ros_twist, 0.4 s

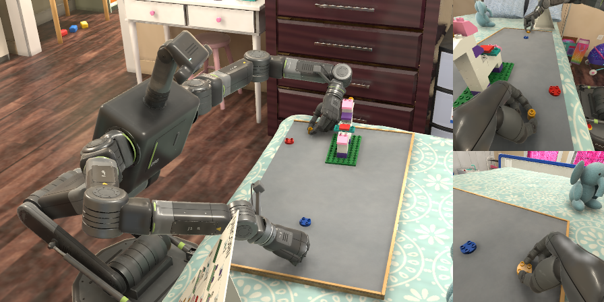R 658 -138 30, -14 48 -86, 96 28 1, 6, tips 16 31 124, 16 60 125, 6 45 63, -10 42 56, -22 41 51. L 416 486 25, -48 -38 -79, -62 79 0, 5, tips 16 -33 122, 16 -64 124, 6 -44 71, -10 -40 63, -21 -39 57. Base. Camera 1181 -1218 1000, -48 73 -49, 85 52 -5

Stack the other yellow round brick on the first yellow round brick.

right_twist: {linear: {x: 0.000, y: 0.000, z: 0.000}, angular: {x: 0.00, y: 0.00, z: 0.00}}
right_gripper: {position: 0.000}
right_thumb: {thumb_x: 0.000, thumb_y: 0.000, thumb_z: 0.000}
right_index: {index_x: 0.000, index_y: 0.000, index_z: 0.000}
right_middle: {middle_x: 0.000, middle_y: 0.000, middle_z: 0.000}
right_ring: {ring_x: 0.000, ring_y: 0.000, ring_z: 0.000}
right_little: {little_x: 0.000, little_y: 0.000, little_z: 0.000}
left_twist: {linear: {x: -0.002, y: -0.002, z: 0.053}, angular: {x: 0.11, y: -0.15, z: 0.00}}
left_gripper: {position: 0.021}
left_thumb: {thumb_x: -0.003, thumb_y: 0.043, thumb_z: 0.011}
left_index: {index_x: -0.003, index_y: -0.030, index_z: 0.008}
left_middle: {middle_x: 0.000, middle_y: 0.003, middle_z: 0.009}
left_ring: {ring_x: 0.000, ring_y: 0.001, ring_z: 0.007}
left_little: {little_x: -0.003, little_y: 0.000, little_z: 0.007}
cmd_vel: {linear: {x: 0.000, y: 0.000}, angular: {z: 0.000}}
